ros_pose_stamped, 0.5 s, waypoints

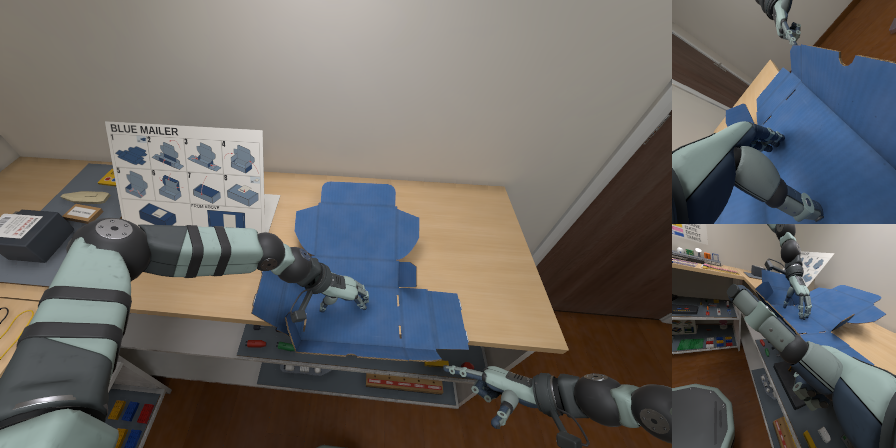R 286 -242 838, -36 43 -82, 74 67 2, 47, tips 103 16 35, 21 117 86, 5 34 54, -9 31 49. L 466 25 834, 1 -2 -100, -20 98 -2, 81, tips 13 10 103, 17 -88 105, 3 -89 106, -10 -90 102. Base. Head 6 49. Camera 129 7 1512, 66 7 -75, 11 -99 0
right_pose: {position: {x: 0.2861, y: -0.2422, z: 0.8383}, orientation: {x: -0.386, y: -0.874, z: -0.131, w: 0.265}}
right_gripper: {position: 0.0467}
right_thumb: {thumb_x: 0.1033, thumb_y: 0.0158, thumb_z: 0.0349}
right_index: {index_x: 0.0212, index_y: 0.1165, index_z: 0.0862}
right_middle: {middle_x: 0.0050, middle_y: 0.0337, middle_z: 0.0541}
right_ring: {ring_x: -0.0086, ring_y: 0.0312, ring_z: 0.0493}
left_pose: {position: {x: 0.4661, y: 0.0253, z: 0.8338}, orientation: {x: -0.102, y: 0.995, z: -0.010, w: 0.003}}
left_gripper: {position: 0.0806}
left_thumb: {thumb_x: 0.0127, thumb_y: 0.0101, thumb_z: 0.1028}
left_index: {index_x: 0.0175, index_y: -0.0878, index_z: 0.1047}
left_middle: {middle_x: 0.0035, middle_y: -0.0895, middle_z: 0.1056}
left_ring: {ring_x: -0.0104, ring_y: -0.0903, ring_z: 0.1019}
base: {forward: 0.0000, left: 0.0000, turn_left: 0.000}
head: {pan: 0.105, tilt: 0.847}

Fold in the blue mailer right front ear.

right_pose: {position: {x: 0.3128, y: -0.2127, z: 0.8546}, orientation: {x: -0.377, y: -0.883, z: -0.098, w: 0.263}}
right_gripper: {position: 0.0472}
right_thumb: {thumb_x: 0.1041, thumb_y: 0.0158, thumb_z: 0.0351}
right_index: {index_x: 0.0211, index_y: 0.1172, index_z: 0.0857}
right_ring: {ring_x: -0.0087, ring_y: 0.0312, ring_z: 0.0492}
left_pose: {position: {x: 0.4647, y: 0.0264, z: 0.8277}, orientation: {x: -0.101, y: 0.995, z: 0.001, w: -0.002}}
left_thumb: {thumb_x: 0.0126, thumb_y: 0.0104, thumb_z: 0.1034}
left_index: {index_x: 0.0175, index_y: -0.0891, index_z: 0.1035}
left_middle: {middle_x: 0.0034, middle_y: -0.0917, middle_z: 0.1064}
left_ring: {ring_x: -0.0108, ring_y: -0.0905, ring_z: 0.1022}
base: {forward: 0.0000, left: 0.0002, turn_left: 0.000}
